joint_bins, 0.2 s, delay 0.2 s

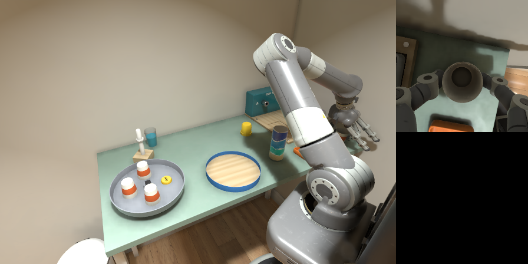R joints 12 46 -79 119 49 48 56, 173 -537 43, -8 -37 -92, -98 20 0, 45, tips 0 -35 176, 30 125 157, 0 33 178, -30 121 160. Torso joints 630. Base. Camera 3 535 614, 63 -58 -52, -70 -71 -5

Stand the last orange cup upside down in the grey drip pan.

124 126 120 126 118 135 131 51 128 129 128 128 126 130 128 127 128 128 128 128 128 128 128 128
